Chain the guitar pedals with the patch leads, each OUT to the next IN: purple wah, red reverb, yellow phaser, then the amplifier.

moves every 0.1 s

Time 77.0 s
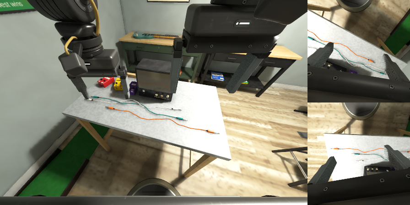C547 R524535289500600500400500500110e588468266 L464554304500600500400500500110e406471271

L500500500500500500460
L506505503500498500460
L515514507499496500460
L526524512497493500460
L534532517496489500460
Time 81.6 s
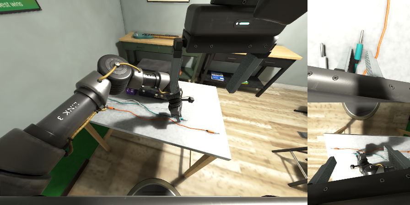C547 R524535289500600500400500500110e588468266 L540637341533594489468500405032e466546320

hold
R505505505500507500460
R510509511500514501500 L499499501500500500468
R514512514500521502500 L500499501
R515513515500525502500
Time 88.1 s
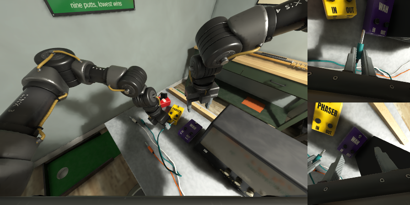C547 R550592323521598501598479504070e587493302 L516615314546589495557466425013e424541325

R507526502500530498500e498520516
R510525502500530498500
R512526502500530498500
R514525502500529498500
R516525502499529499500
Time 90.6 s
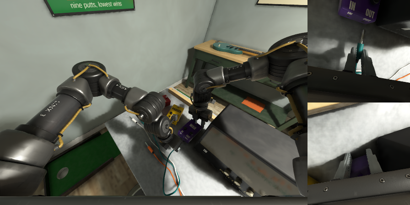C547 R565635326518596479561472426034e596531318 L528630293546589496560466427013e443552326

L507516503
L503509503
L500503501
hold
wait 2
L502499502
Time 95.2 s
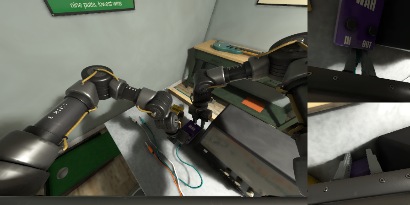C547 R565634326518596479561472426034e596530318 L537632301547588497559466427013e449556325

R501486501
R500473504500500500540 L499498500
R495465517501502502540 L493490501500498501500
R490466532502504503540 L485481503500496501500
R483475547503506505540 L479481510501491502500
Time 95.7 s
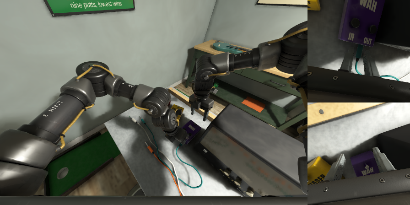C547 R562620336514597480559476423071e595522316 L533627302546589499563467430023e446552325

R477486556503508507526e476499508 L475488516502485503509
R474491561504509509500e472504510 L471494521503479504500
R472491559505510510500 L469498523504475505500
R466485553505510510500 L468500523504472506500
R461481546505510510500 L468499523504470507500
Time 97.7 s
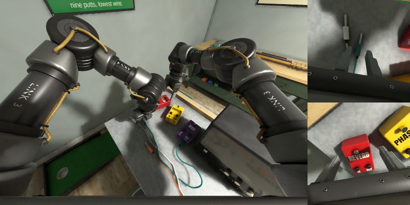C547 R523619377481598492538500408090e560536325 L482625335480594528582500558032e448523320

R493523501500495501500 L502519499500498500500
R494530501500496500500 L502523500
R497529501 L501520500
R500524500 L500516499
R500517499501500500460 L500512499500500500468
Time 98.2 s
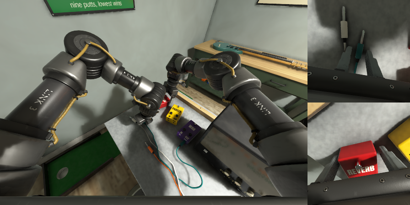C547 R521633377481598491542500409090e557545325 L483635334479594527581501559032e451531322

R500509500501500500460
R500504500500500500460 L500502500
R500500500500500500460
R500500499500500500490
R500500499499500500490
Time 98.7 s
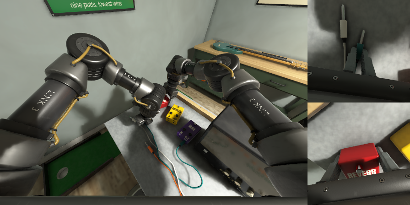C547 R521634377481598491542500409074e557547326 L483636334479594527581501559012e451532322

R500500499500500500490
hold
R500501499 L500498500
R500502500 L500487500
R500504500 L500475501501501500500
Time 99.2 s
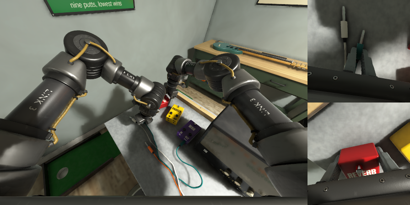C547 R521634377481598492542500409074e558547326 L483633334480594527581501559012e450531322

L500475504501507500500
L499482507500514500500e489481496
L499489512499521500500
L498492516500526500500
L498496518500530499500
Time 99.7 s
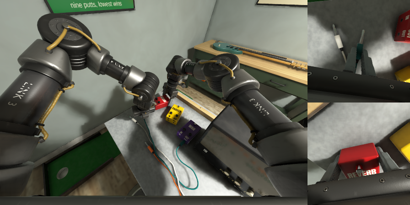C547 R521634377481598492542500409074e557547326 L482625340490594533596501529012e443523321

L498499519500533499500
L498501519500534500500
L498501518500535500500e467501500
L499500517500535500500
L499500516500535500500
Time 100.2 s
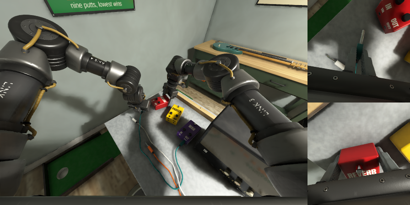C547 R521635377482598492542500409074e557547326 L481625349510594533595500469012e426523321

L498501515500535500500
L498500516500535499500
L497500516500534499500e479504497
L497500517500532500500
L497501516500529500500
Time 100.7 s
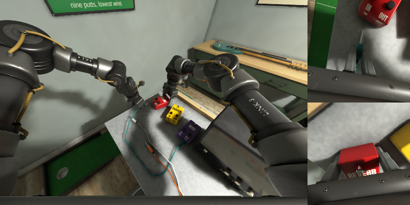C547 R521634377482598492542500409074e557547326 L480625357527594521561500421012e414525320

L498503515500524500500e495511502
L500508515501517500500e498517504
L503514514501510500500e505519506
L506518511
L507516506500501500500
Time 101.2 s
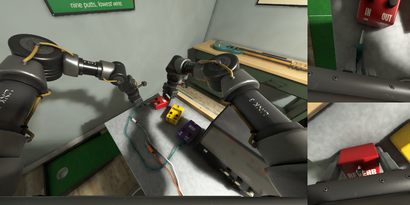C547 R521634377482598492542500409074e557547326 L481631363531594515542500409012e414533322

L504510503
L502504501
hold
hold
hold
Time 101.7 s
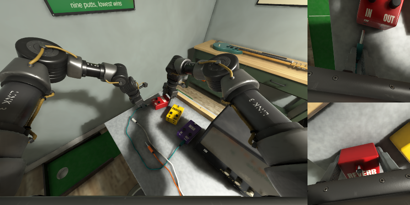C547 R521634377482598492542500409074e557547326 L482632364531594515543501410012e416535323

hold
hold
L500500501
hold
hold
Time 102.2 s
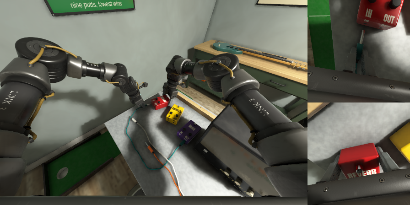C547 R521634377482598492542500409074e557547326 L482632364531594515543500410012e416535323

R500504500 L500501501
hold
hold
L504500502500501500500
L507500503
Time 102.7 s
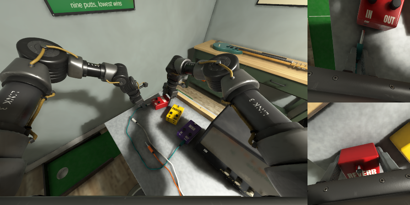C547 R521634377482598492542500409074e557547326 L483632364531594515542500409012e416535323

L509500504
L508500503
L507500504
L508500504
hold
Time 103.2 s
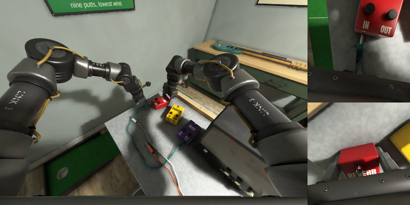C547 R521634377482598492542500409074e557547326 L487632366531594515542501409012e421536324

hold
hold
L504500502
L508500504
L510500505
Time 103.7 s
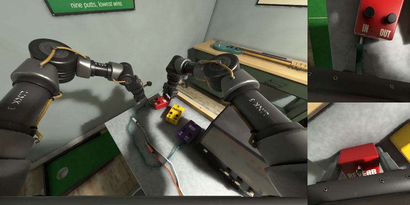C547 R521634377482598492541500409074e557547326 L488632367531594515542500409012e423536324

L513499506
L515498506
L516498507
R497504499499498501500 L517498507
L517498507
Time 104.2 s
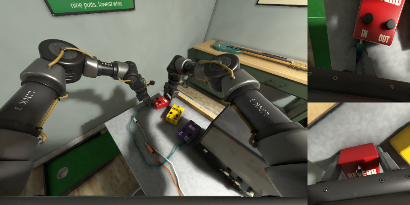C547 R523634378482598492541500409074e558547326 L492632369529595514542500409012e428537325

L516497506
L515497506
hold
L510497504
L504498501
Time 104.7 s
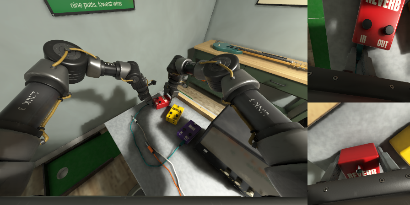C547 R523634378482598492541500409074e557547326 L493632370529595514542500409012e430537325

L499499498
L496500497
L495500497
L496500498
R496504499
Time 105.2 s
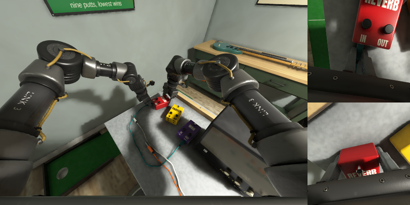C547 R521635377482598491543500410074e557547326 L492633369531594515542501409012e426537325

L498500500
R498504499
hold
L499500500
L498500500
L497500499
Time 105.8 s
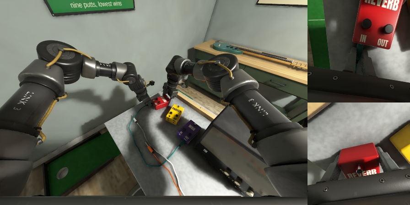C547 R521635377482598491543500410074e557547326 L492633368531594515542501409012e426537325

hold
hold
L497500500
hold
hold
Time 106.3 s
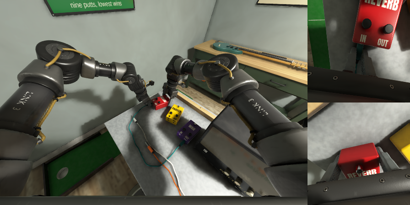C547 R521635377482598491543500410074e556547326 L492633368532594515542500409012e425537325

L500500500500500500500
hold
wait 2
L500500500500500500513
hold
hold
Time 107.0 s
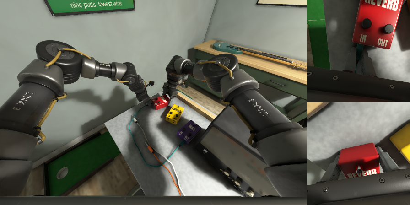C547 R521635377482598491543500410074e557547326 L492633368531594515542501409016e426537325

hold
hold
hold
L498497500
L494487498499498501500
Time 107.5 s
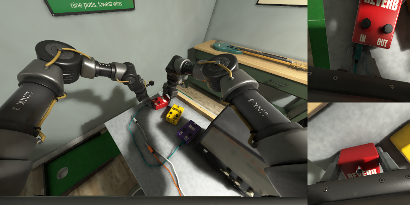C547 R521635377482598491543500410074e557547326 L492632368532594515542501409025e425537325

L491480495499495501500
L490482491500489500500
L489489488500482500507
L488495485500477500500
L488498484500473500500
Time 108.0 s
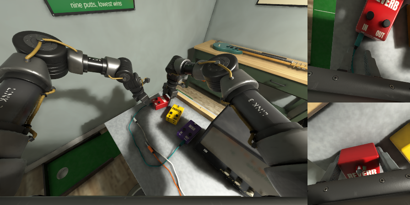C547 R521635377482598491543500410074e557547326 L486625363527594522562500422029e419531323

L487500483500470500500
L487501483499468500500e502494499
L487501483499468500500
L488501483500468500500
L487501483500467500500
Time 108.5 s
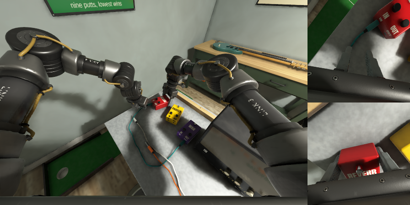C547 R521635377482598491543500410074e556547326 L479625354512594533594500467032e419529322

L487500483499467500500
L487500481499467501500
L487500481500469501500e520493500
L487500481500471501500
L487500482500475500500
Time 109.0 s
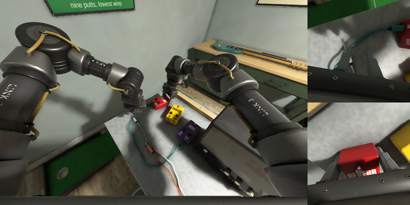C547 R521635377482598491543500410074e556547326 L472624344492594534598500522032e427526322

L488501482499479500500e512490498
L490501485499485500500e512486496
L495500492500492500500
hold
hold
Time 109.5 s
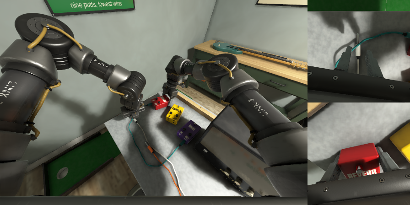C547 R521635377482598491543500410074e556547326 L468624338485594531590500543032e431522321

hold
L505505495500494500494
L509509490500487500500
L512512487499484500500
L511512488499485501500e526506501
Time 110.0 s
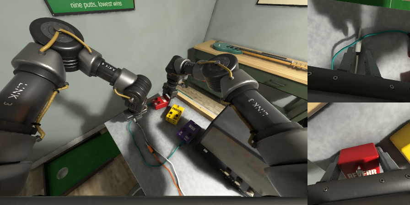C547 R521635377482598492543500410074e557547326 L471627335481594528583500556026e437525322

L505516495500491500500e521507500
L499519502500496500500e507513503
L494517508e496514504
L492512510e493509503
L493507510
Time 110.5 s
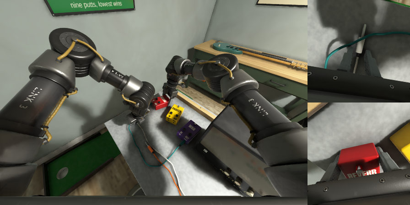C547 R521635377482598492543500410074e557547326 L471635335478594526578500563026e441530323

L494503508500501500474
L496501505
L498500503500500500500
L500500501
hold
